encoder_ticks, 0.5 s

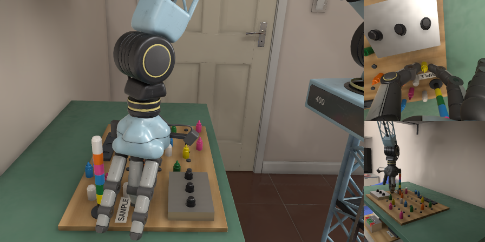R joints 10 37 19 118 -22 28 -39, 633 70 41, 1 3 -100, 43 90 3, 15, tips 0 -20 176, 30 124 157, 0 18 179, -30 124 157. Torso joints 506. Camera 679 599 425, -20 -90 -39, -98 21 3
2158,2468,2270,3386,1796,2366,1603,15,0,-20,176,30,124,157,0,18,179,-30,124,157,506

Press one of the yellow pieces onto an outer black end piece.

2156,2431,2277,3407,1817,2378,1622,0,0,-12,173,30,110,169,0,5,174,-30,109,169,506
